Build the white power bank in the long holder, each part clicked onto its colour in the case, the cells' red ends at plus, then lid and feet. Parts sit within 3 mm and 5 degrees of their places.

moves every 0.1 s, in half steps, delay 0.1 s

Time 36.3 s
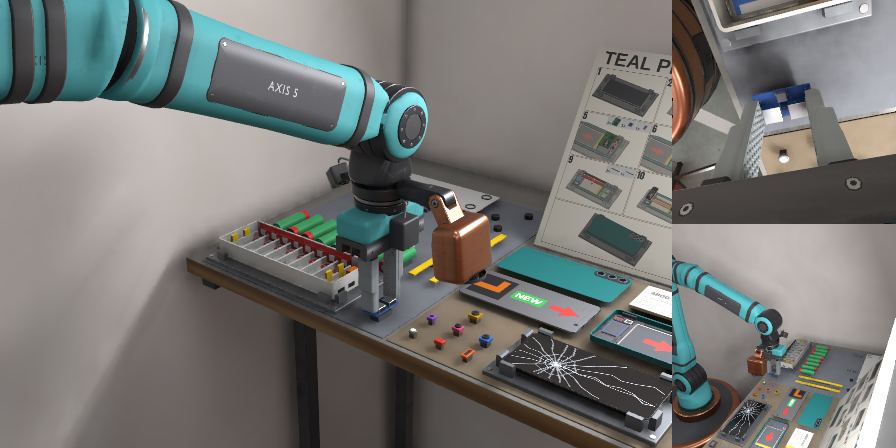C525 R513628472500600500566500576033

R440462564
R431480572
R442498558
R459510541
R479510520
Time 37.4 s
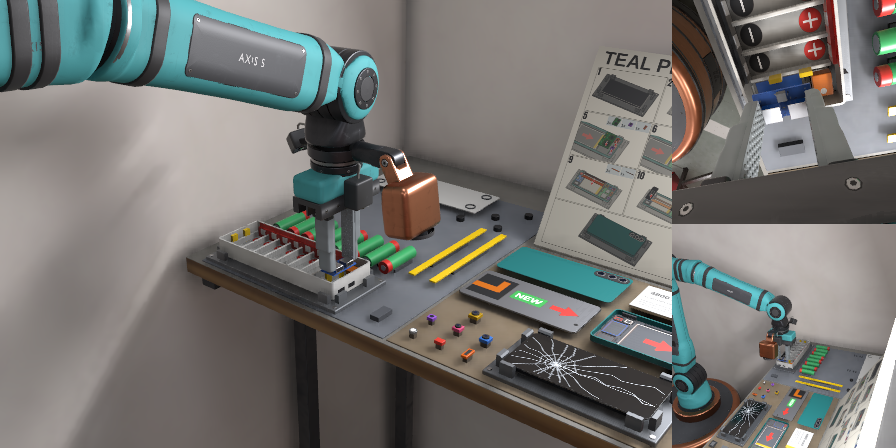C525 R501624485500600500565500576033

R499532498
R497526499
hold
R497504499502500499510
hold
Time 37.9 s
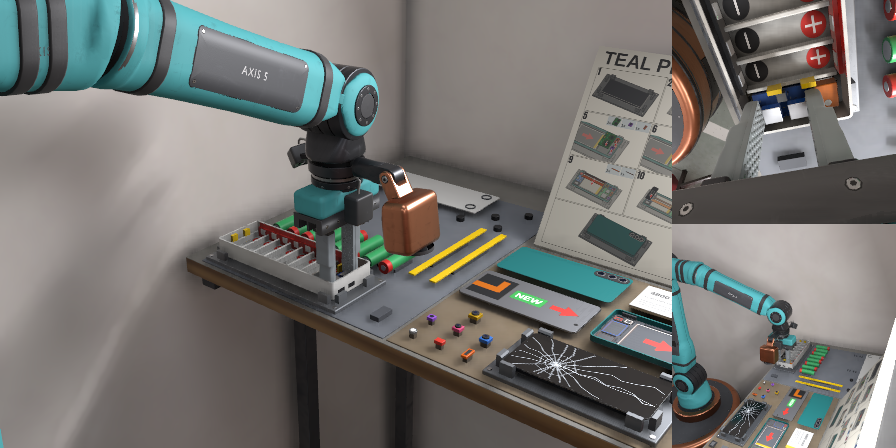C525 R501629486500600499565500576033

hold
hold
hold
R497498495498500501493
hold
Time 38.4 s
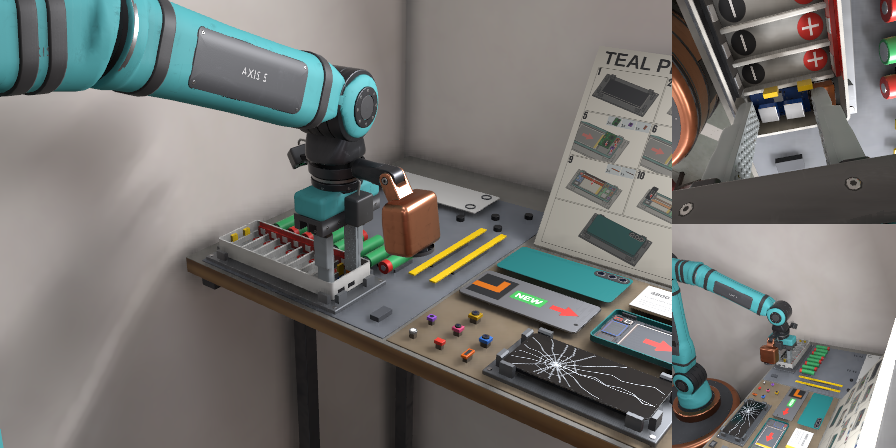C525 R501629486501600501565499576042

hold
hold
hold
hold
R498490501
R500486500
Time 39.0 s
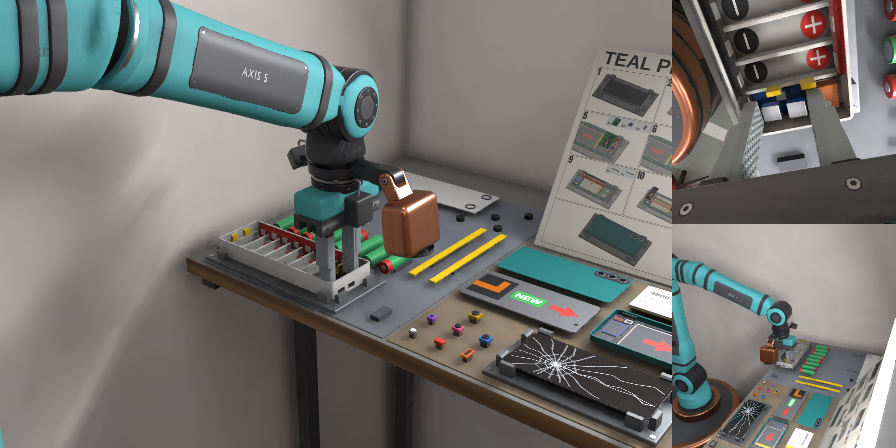C525 R501629486500600500565500576035

hold
R500492496
R498496497
R498498497500500500465
hold
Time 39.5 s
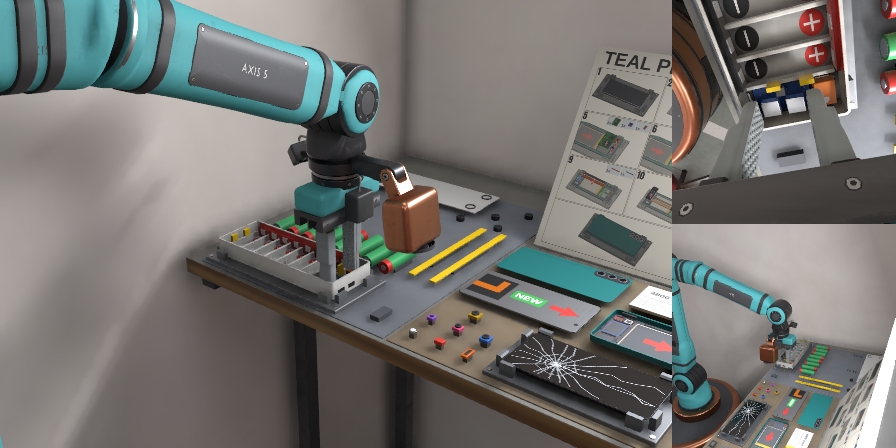C525 R501628485500600500565500576032

hold
hold
hold
R499504498
R499510498
R499510498
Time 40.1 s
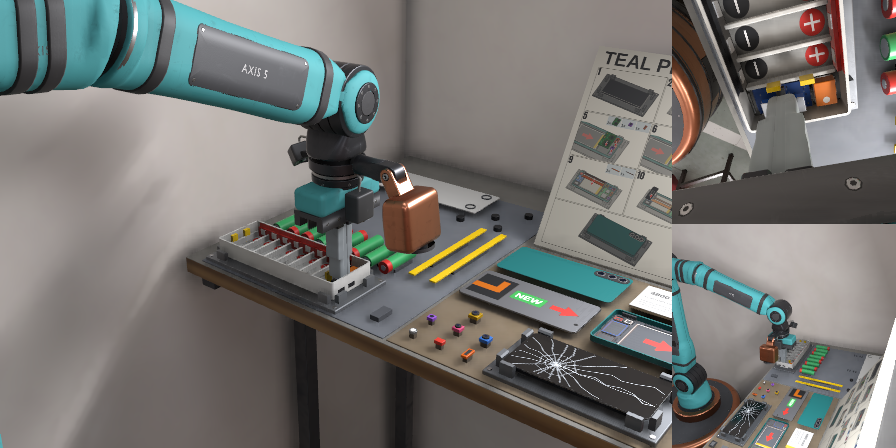C525 R501628485500600500565500576000

R497508499
R495502496
R493504492
hold
R494506494
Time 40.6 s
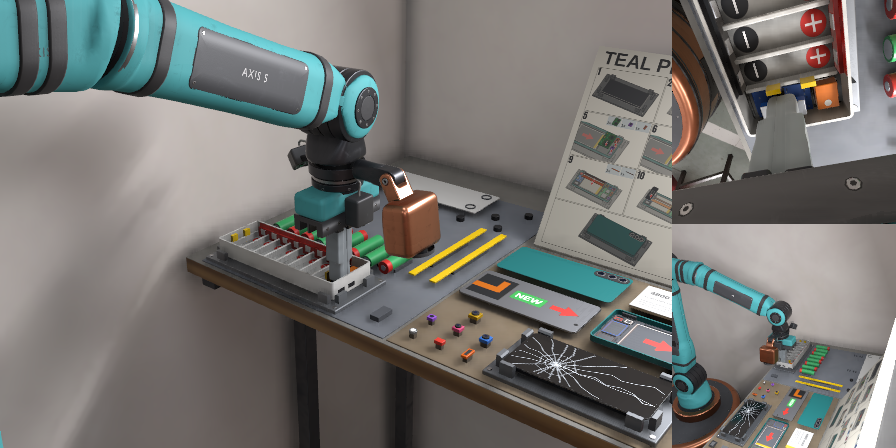C525 R501629485500600500565500576000

R496508498
R496510498
R496518498
R496524498
hold
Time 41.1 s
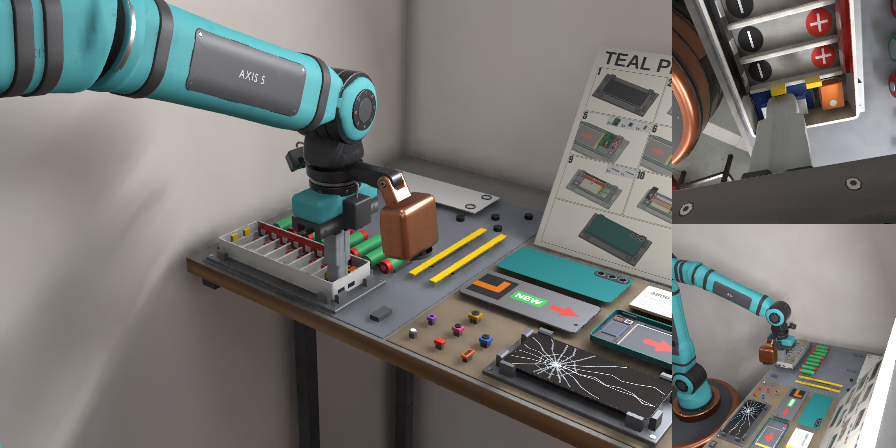C525 R500630485501600500565500576000

hold
R498524497
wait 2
R496496498
R499470498
R507456508
R520450518
R547464547
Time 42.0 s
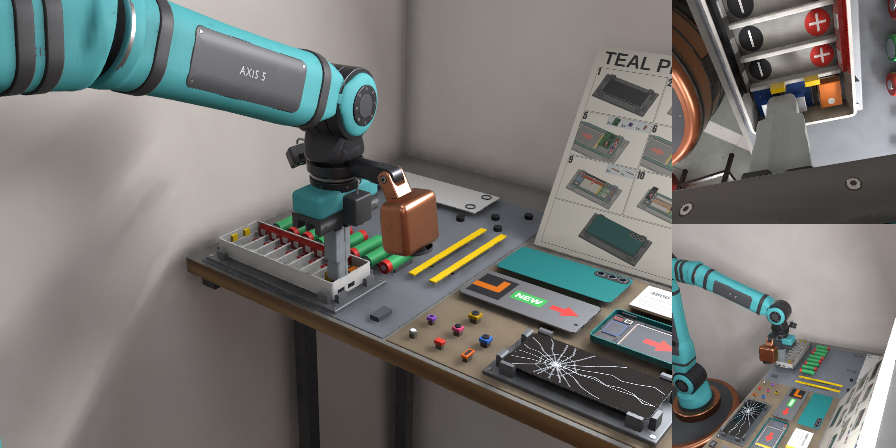C525 R500627485500600499565500576000

R573482571500500500540
R591492590500500500540
R595498592500500500540
R576504573502500499540
R551510551502500499526
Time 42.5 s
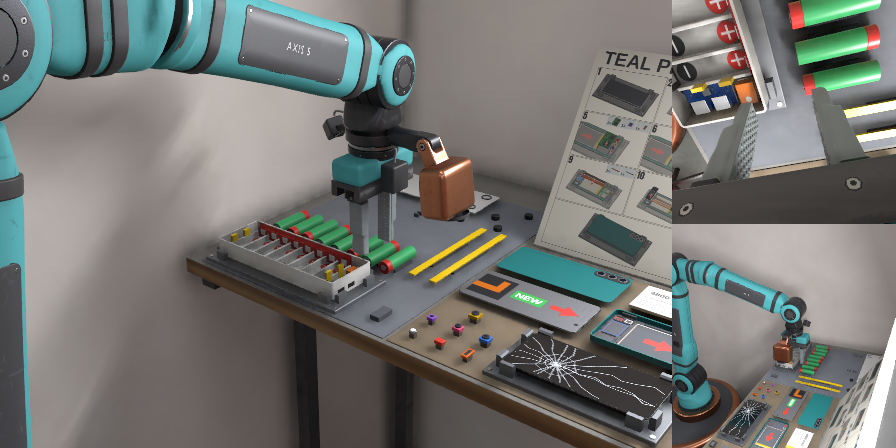C525 R514623499500600499565501576050

R524508525
R509504511
hold
hold
hold
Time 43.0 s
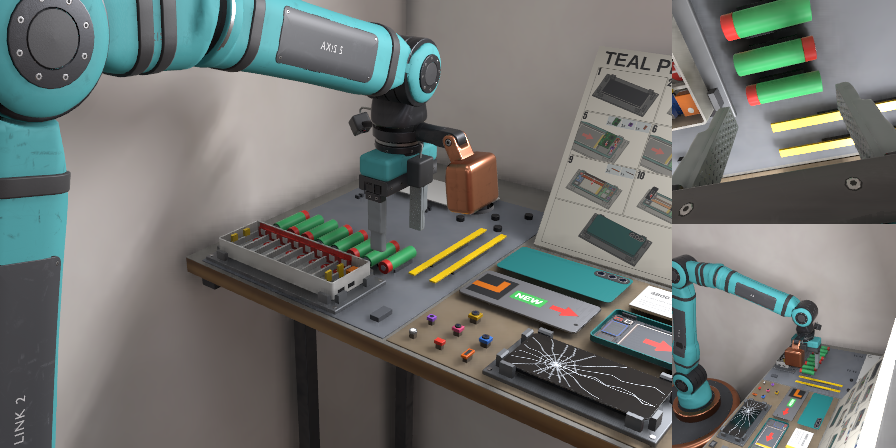C525 R521625505500600500565500576076

R498516497
R496534498
R496542498
R497534499
hold
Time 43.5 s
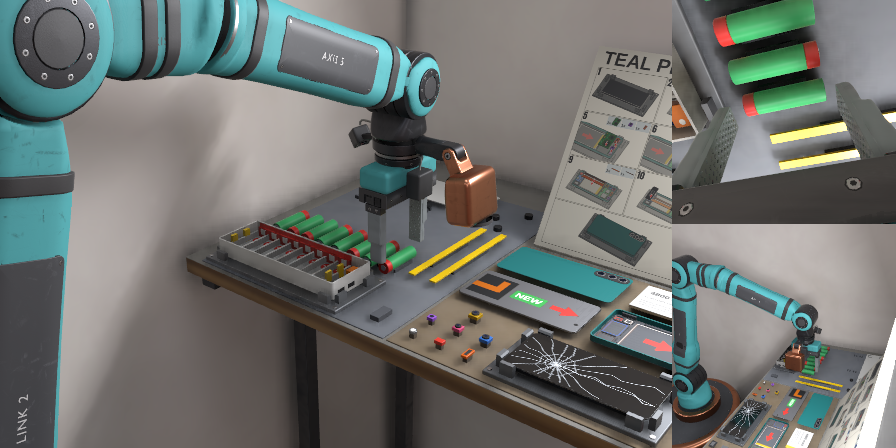C525 R521631505500600500565500576076

hold
hold
R499496498500500500479
hold
hold
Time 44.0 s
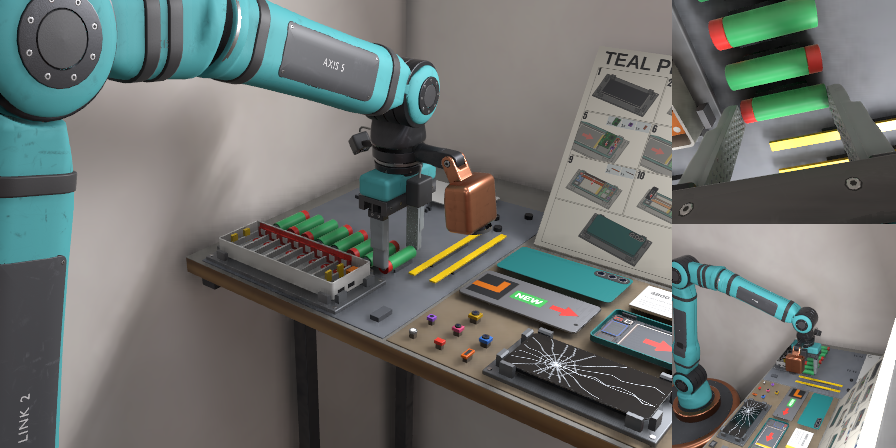C525 R521632505500600500565500576064

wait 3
R499470498
R496442498502496499500
R492416495502478499500
R485414490500454500500
R476436487500420500500
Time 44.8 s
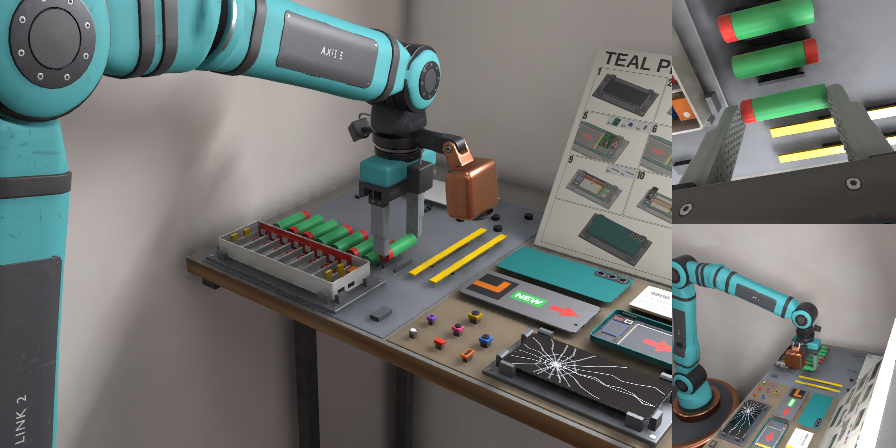C525 R521625505500600500563500577064

R469464483500394500500
R464486479500378500500
R464496479500372500500
R463498478500370500500
R463496478500370500500
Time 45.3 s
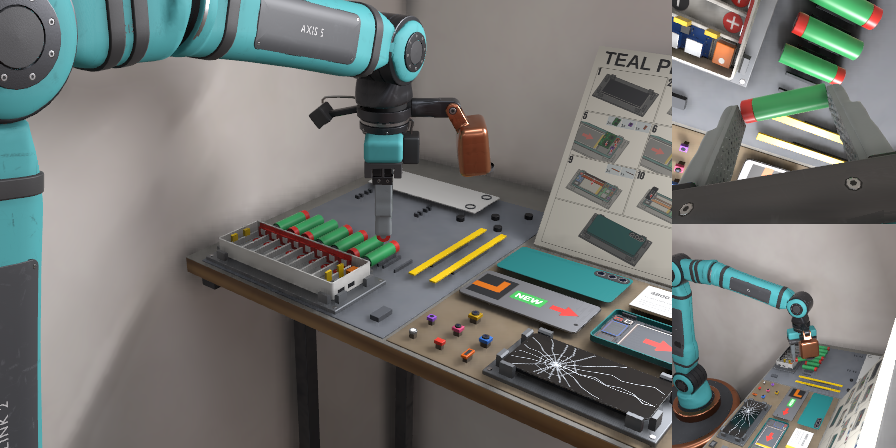C525 R515618502500600500499500600064

R463498478500370500500
R463498478500370500500
R464496479501370502500
R463496478501368502500
R464498479501368502500
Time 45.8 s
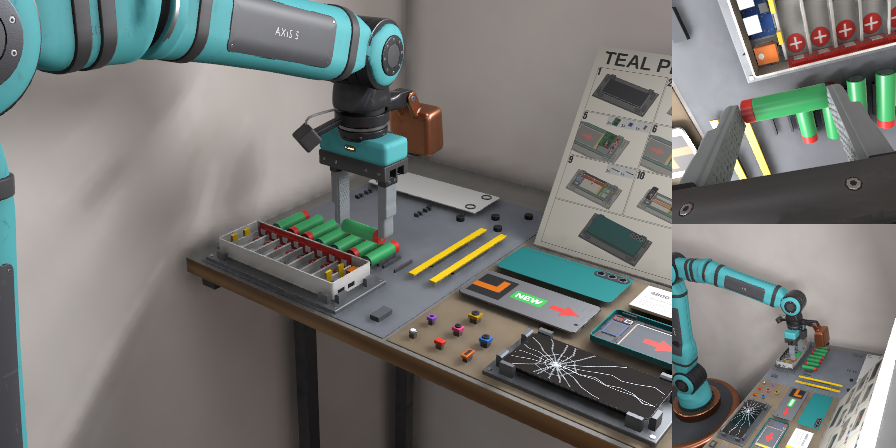C525 R508618498500600500415500552064

R463496478500368500500
R463498478500370500500
R464498479500370500500
R465500481500376500500
R468506482500388500500
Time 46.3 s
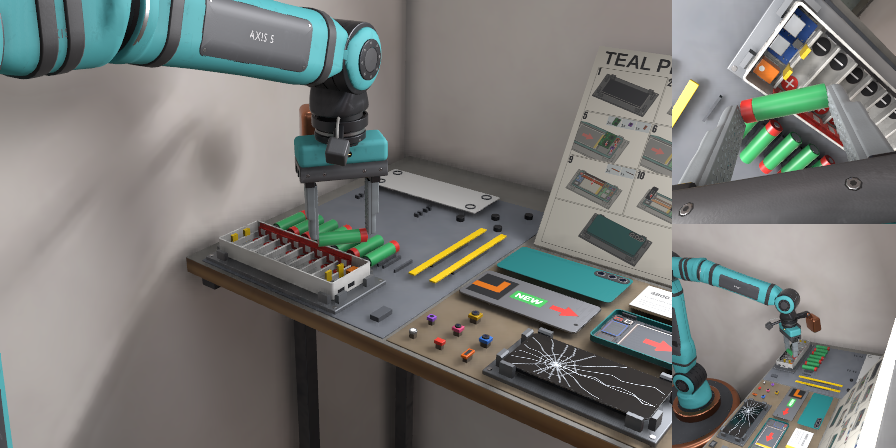C525 R501618494500600500404500472064

R476520487500418500500
R485530490500448500500
R491526493500474500500
hold
R498502497
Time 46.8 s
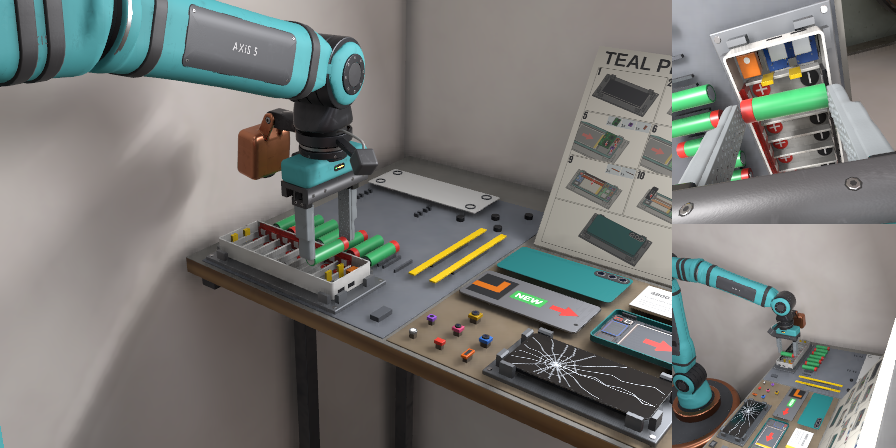C525 R497622492500600500433500425064

hold
hold
hold
R497508499
R497518499
R497522499
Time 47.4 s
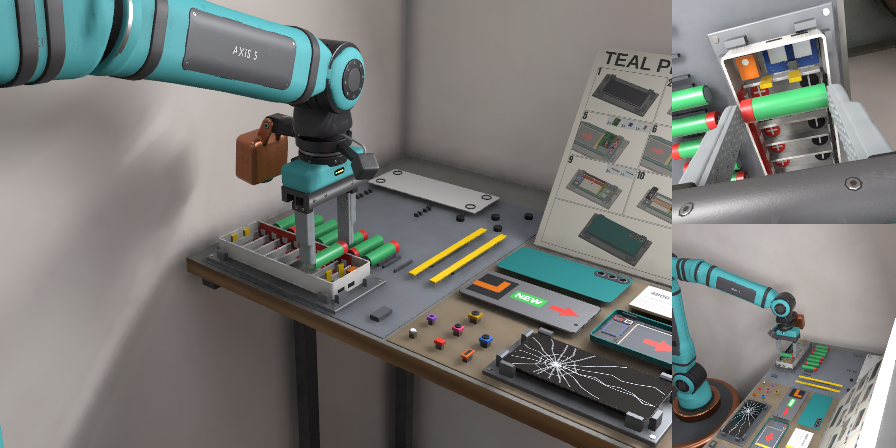C525 R497623491500600500434500424064

R500518500
hold
R499502498500500500510
R499498498500500500506
hold
hold
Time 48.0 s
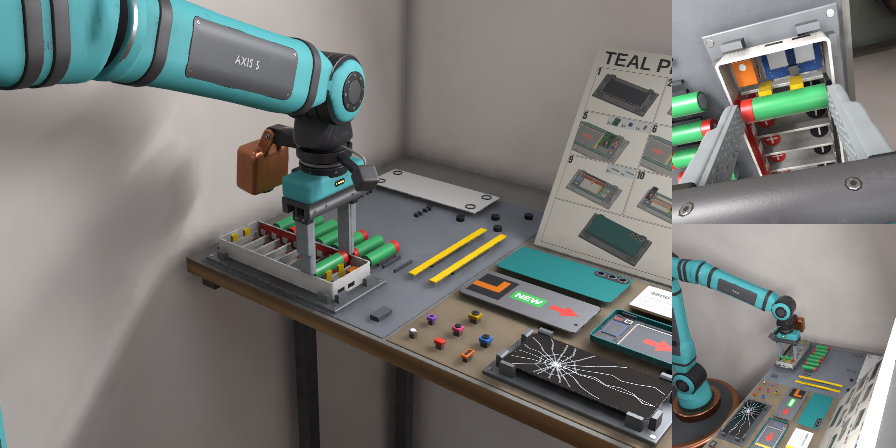C525 R497626492500600500434500424064

hold
hold
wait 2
R497490499
R497484499
R499484498
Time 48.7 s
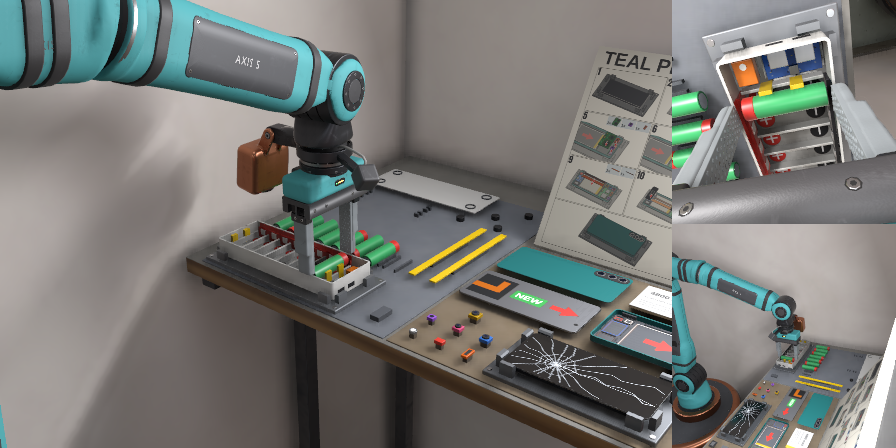C525 R497626492500600500434500424070

hold
hold
hold
R498498497500500500460
R496498498500500500460
R496498498500500500460
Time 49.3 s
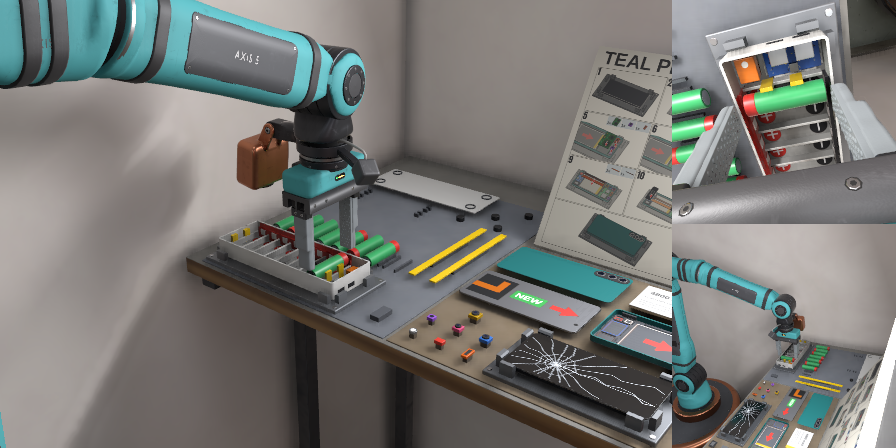C525 R497625492500600500434500424060

R497498499500500500476
hold
hold
R499502498
R499508498
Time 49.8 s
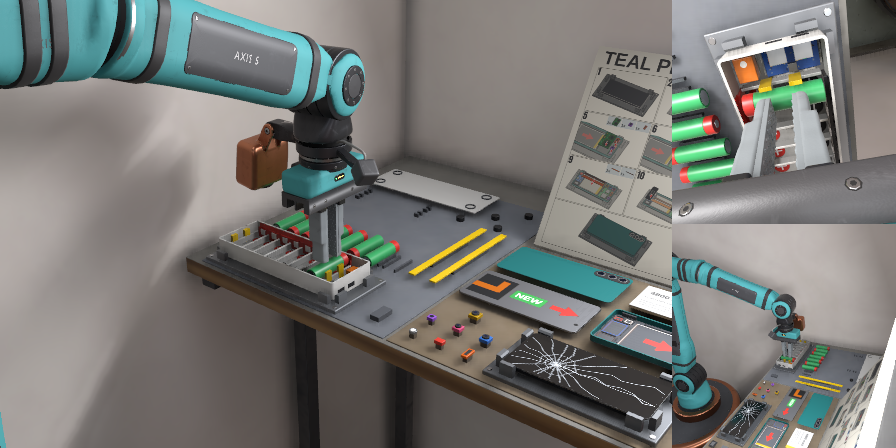C525 R497625492500600500434500424014

R499516498
R499518498
R499518498
R499518498
hold
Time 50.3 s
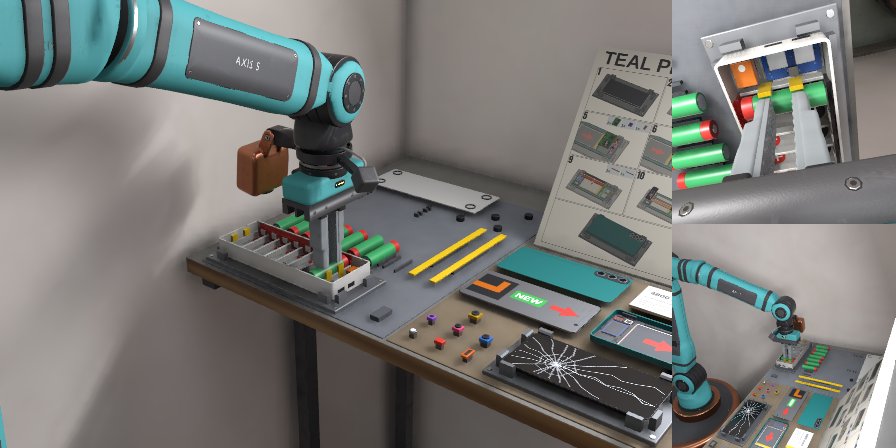C525 R497628492500600500434500424014

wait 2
R499492498
R502476503
R515468514
R532468530500500500540
R554482552500500500540
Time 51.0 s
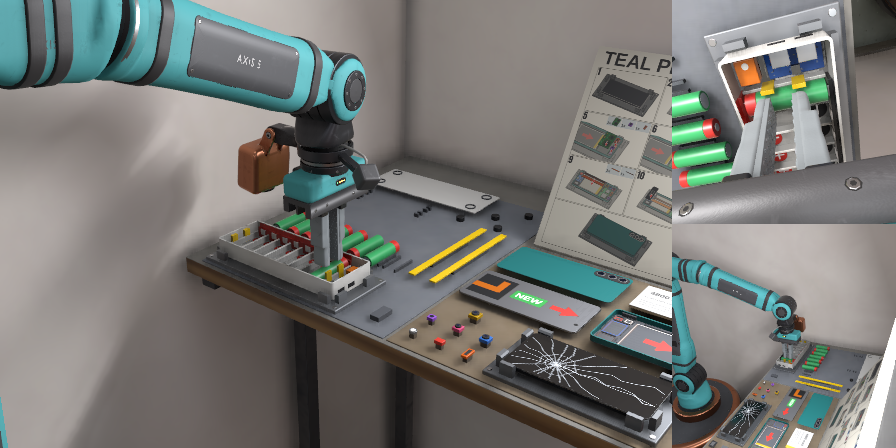C525 R498625492500600500434500424014

R571492572500500500540
R577496578500500500532
R574498573
R556504555
R535510535
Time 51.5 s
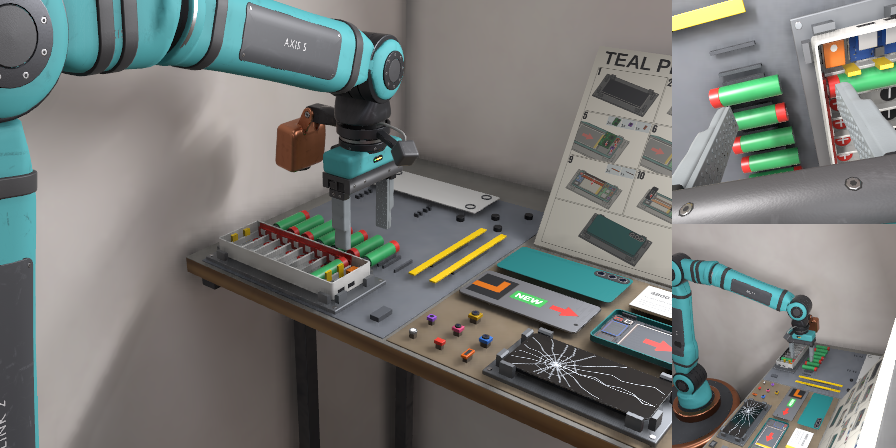C525 R511623505500600500434499424076

R516510516
R506504506
hold
hold
hold
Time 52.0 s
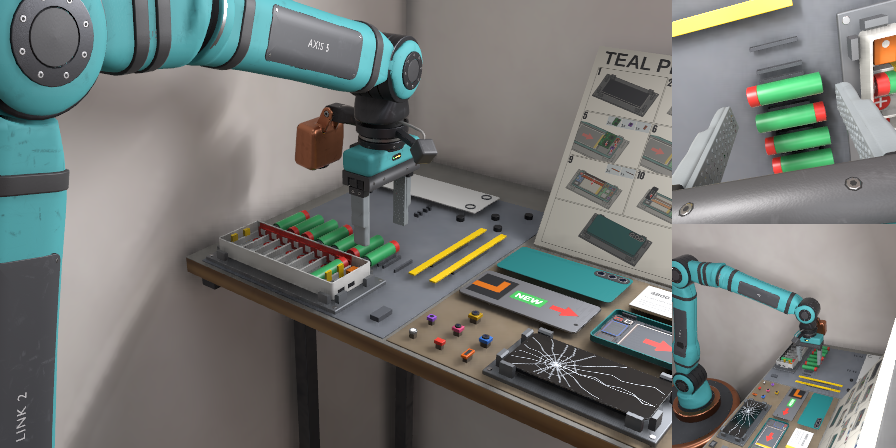C525 R516625510500600500434500424076

hold
R496516498
R496532498
R496540498
R497532499
hold
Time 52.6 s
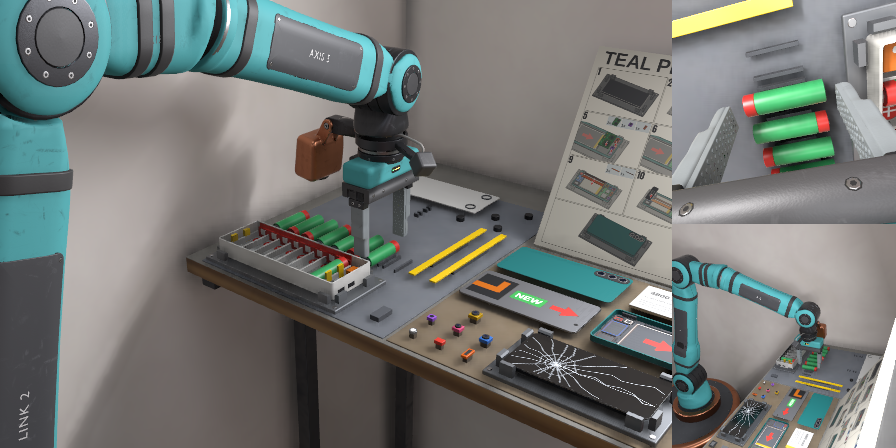C525 R516630510500600500434500424076

hold
hold
R499496498500500500479
hold
hold
